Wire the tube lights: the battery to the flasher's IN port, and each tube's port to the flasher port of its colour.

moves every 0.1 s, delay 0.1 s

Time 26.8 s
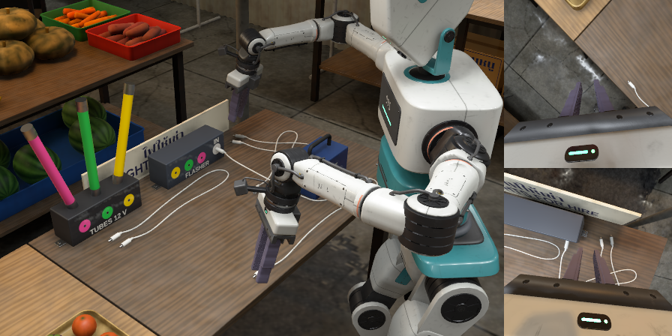C533 R485734694479597512552501585026e566671714 L501731507479597492471501596030e568658455

R520467545501488500500 L499532552501472500500e448498541
R519468543500488500500 L499532552502473500500e451506545
R517472537500491500500 L499531551502476500500e457511546
R514477530501494500500 L499530547501480500500e464514545
R509484522 L499527538501487500500e474514538
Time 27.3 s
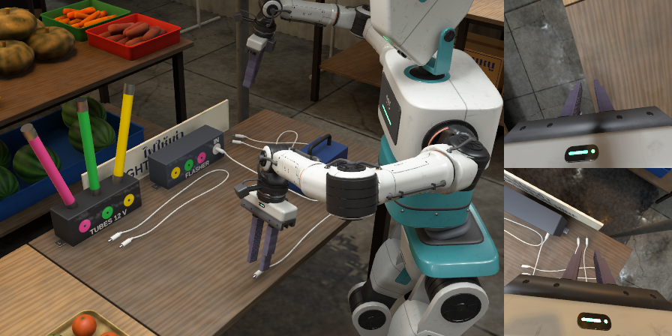C533 R496716718476597507533501594029e585669720 L501751538486598484427501569030e537660483

R505490514 L499522528501494500500e484512526
R503495506 L499518515e492511513
L500515505e497509504
R500500500 L500508500501500501500e500504499
L500502500e500501500
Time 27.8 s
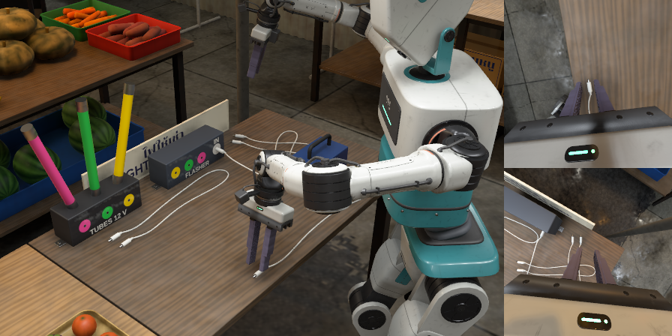C533 R498713721477597508533500595029e586669720 L501760546487598483424501564030e532665491

Le500498501
hold
hold
hold
hold
L503510505
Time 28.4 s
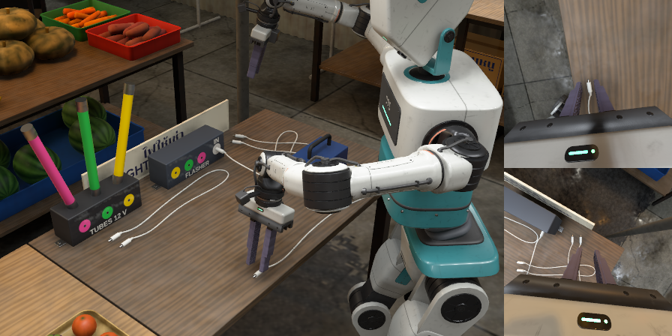C533 R498713722477597508533500595029e585669720 L501760546486598484423500564030e532665491

L506518509500501499500
L505519507
L502514503
L500508500
L499504500
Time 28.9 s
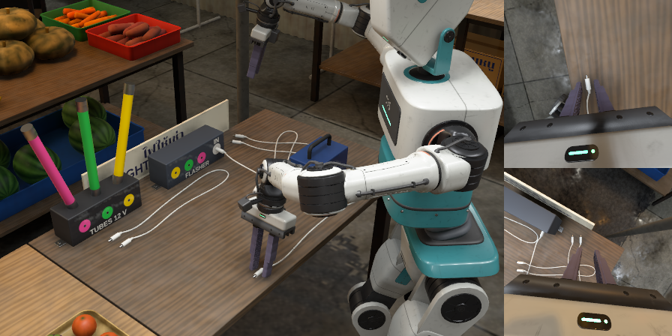C533 R498713722477597508533500595029e585669720 L502768548487598484424501565030e530669494

hold
hold
hold
L500502499500500500471
hold
hold
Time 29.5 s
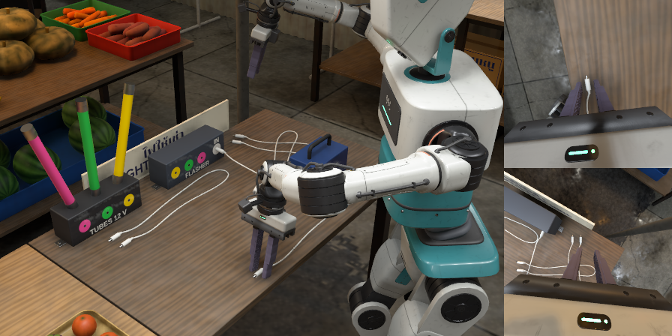C533 R498713722477597508533500595029e585669720 L502768548487598484424500565030e530669494

hold
hold
hold
L501502499
hold
L502496500
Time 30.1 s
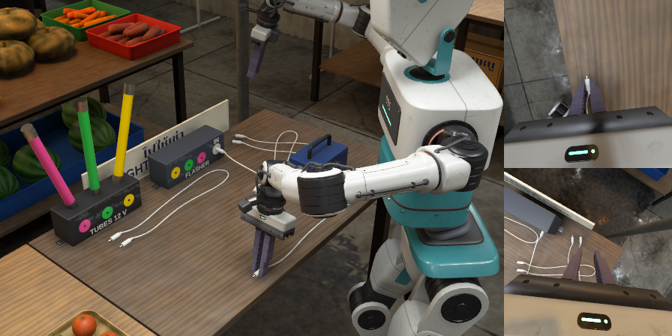C533 R498713722477597508533500595029e585669720 L502768548486598484424500565011e530669494

L504484502
L508477511501503501500
L517480523503509503500
L525486531506517506500e500490503
L527490535510527508500e503492494
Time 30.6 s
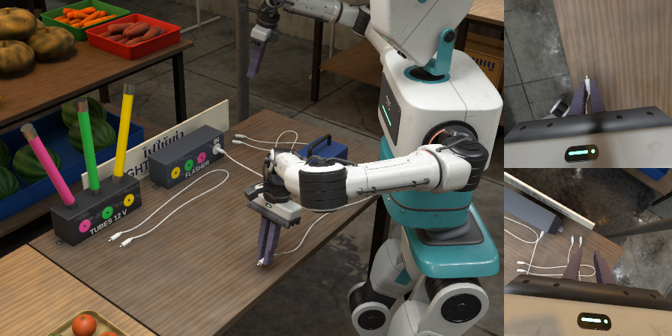C533 R498713722477597508533500595029e585669720 L508760555482598489431496572011e530664494

L528493537513533508500e506500484
L528494537516535507500e509504480
L528494536517536505500
L529494536517536502500
L529495536517535500500e509505484
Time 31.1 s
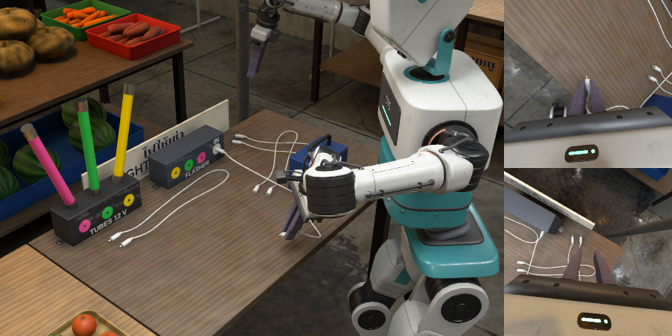C533 R498713722477597508533500595029e585669720 L523756575475592530489466593011e535666484

L529495536517535498500
L527496533515533496500
L522497529512527495500
L518497526511523496500e494510509
L521497528509520496500e494528508
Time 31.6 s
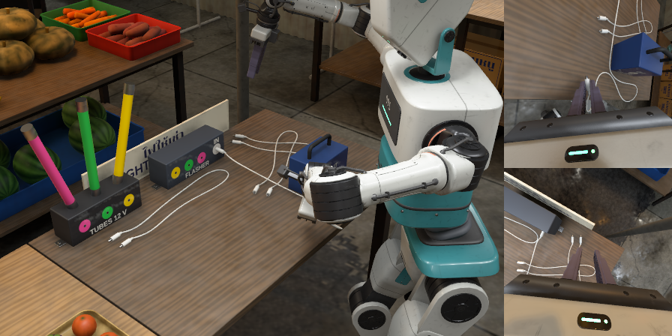C533 R498713721477597508533500595029e585669720 L537754592504581559534443575011e535665485

L528497534507516496500e489525521
L533498540505511497500
L533499543
L532501543
L531504542
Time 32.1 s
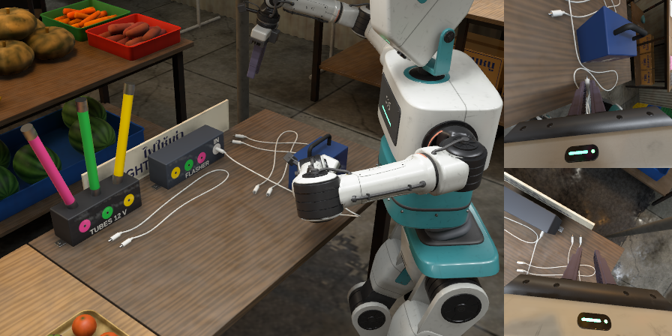C533 R498713722477597508533500595029e585669720 L553753614525573564547433558011e526672506

L526506540
L519509536
L511510528
L503511517
L499508508
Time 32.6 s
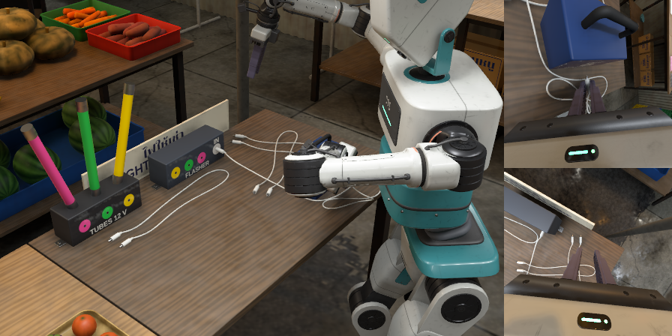C533 R498713722477597508533500595029e585669720 L564757633525573564547433558011e525680525

L499504503
hold
hold
hold
hold
L497498503
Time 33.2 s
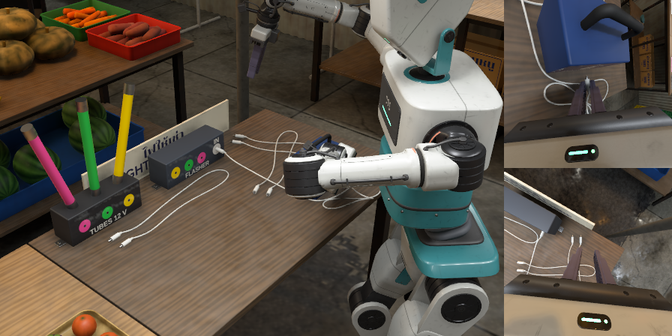C533 R498713722477597508533500595029e585669720 L564759634524573564547433558011e525681525

L494497507500501500500
L493497508
L493499507e500495506
L492500506501499501500e500496504
L491500507e500499503
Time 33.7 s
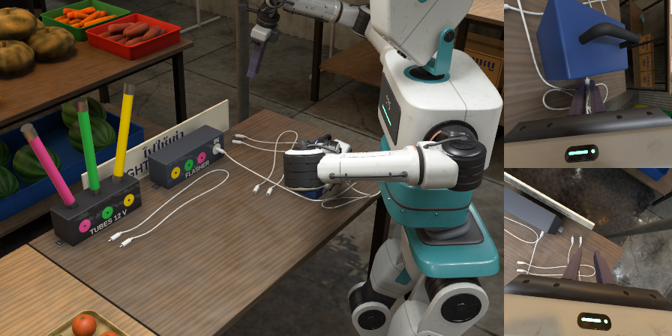C533 R498713721477597508533500595029e585669720 L560758638525572564547433557011e525678528

L490500508e500500503
L489500509501499501500
L490500508
L492500507
L495500504501499501500
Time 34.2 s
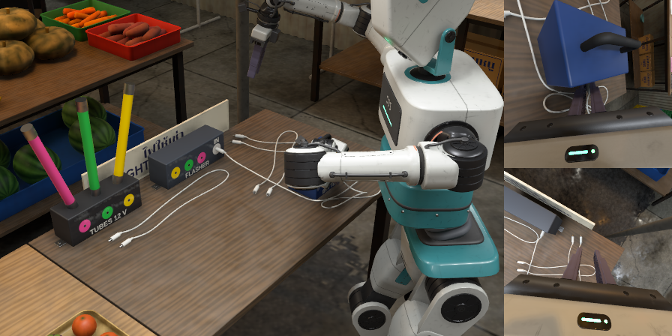C533 R498713721477597508533500595029e585669720 L559758639525573564548433557011e525678529

L498500501
L499500501
hold
L499500501500500500500
hold
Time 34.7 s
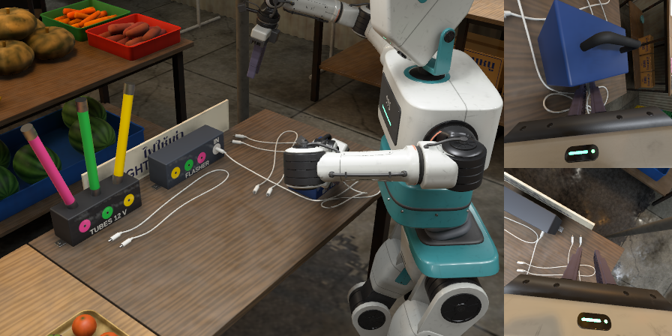C533 R498713721477597508533500595029e585669720 L559758639525573564548433557011e525678529

hold
L500500500
L501500499
hold
hold
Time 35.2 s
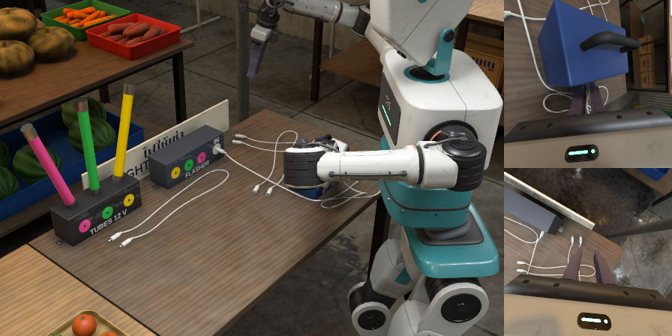C533 R498713722477597508533500595029e585669720 L559758639524573564548433557011e525678529

L501500498500500500515
hold
hold
hold
hold
hold
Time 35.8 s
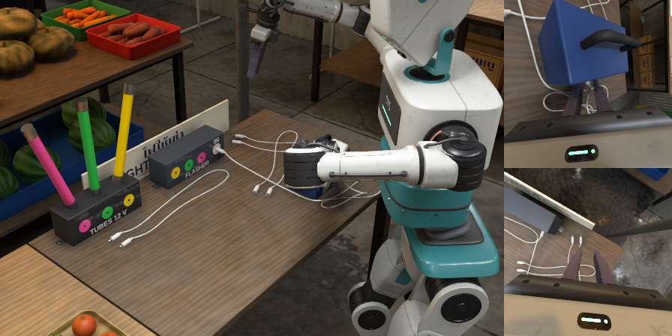C533 R498713721477597508533500595029e585669720 L560758638524572564548433557026e525678529

R499502500 L500499499
R496511496 L499491491
R492523492500499499500 L498483480
R487535488500497499500 L496479466499500500500
R483544485500497499500 L495477456497500501500e502471460
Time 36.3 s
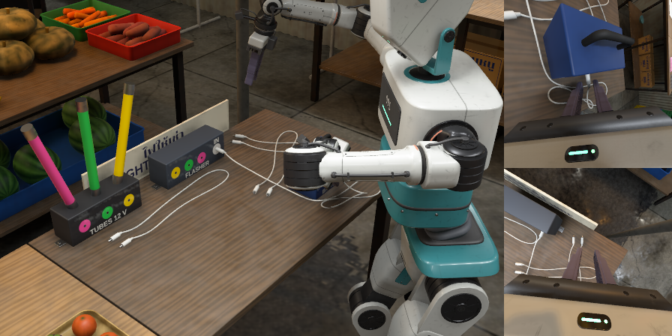C533 R494723718478597507531500595029e583670719 L558752630524573564548434558026e524673519

R482548483499497499500 L494478451494500503500e506463462
R482549483499496499500e481504495 L494480448490500504503e509463463
R482547484500496499500e480503494 L494480447488499505500e513464466
R483544485500497500500 L494480447487499505500e516464468
R487538489500498500500 L494481446486499505500e519467470
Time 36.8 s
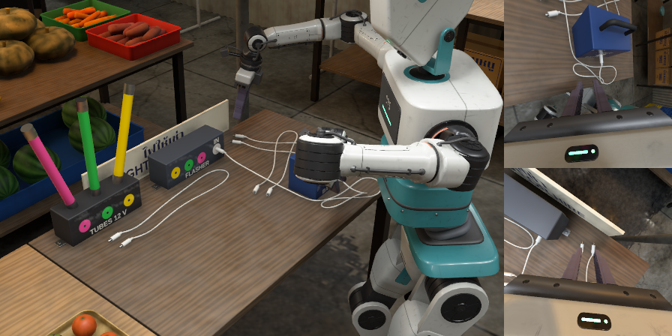C533 R485747710480598506525500597029e574672717 L555741604517583553551446567029e529657503

R492531492 L493481446485499505500e521471470
R496522496 L494481446485499504500e524473471
R499514499 L494480447485499504500e525476472
R500506500 L493480447485498504500e526479473
L493480446485497504500e528482474
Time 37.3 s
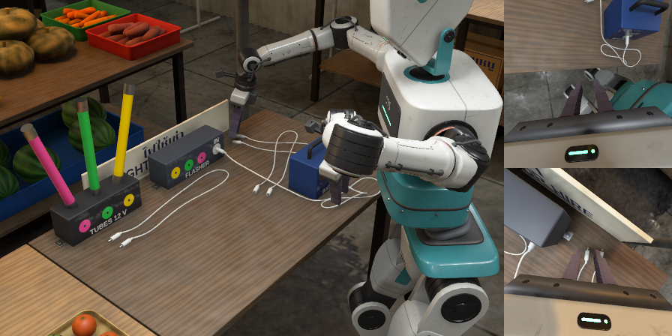C533 R482760707480598505524500597029e568676714 L551729572507596527552473581029e544639483

R500500500 L493480446485497503500e529485475
L493480446485498503500e528489477
L493480448487498503500e528494477
L494481451489498502500e528499476
L495484457492498501500e526504478
